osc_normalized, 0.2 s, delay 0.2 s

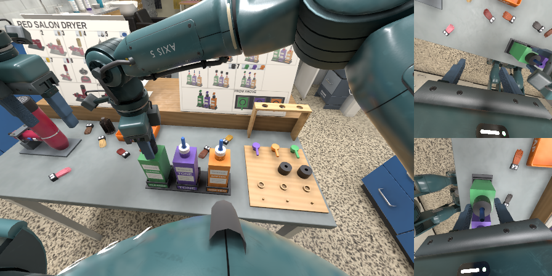R 364 178 157, 2 -1 -100, 96 28 1, 50. L 331 351 257, 1 0 -100, 6 -100 0, 76. Base. Head 5 46. Camera 110 7 465, 69 6 -72, 9 -100 0

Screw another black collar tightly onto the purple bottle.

[0.004, -0.009, 0.163, 0.000, 0.000, 0.000, 0.09, 0.000, 0.000, 0.000, 0.000, 0.000, 0.000, -0.39, 0.000, 0.000, 0.000, 0.000, 0.000]
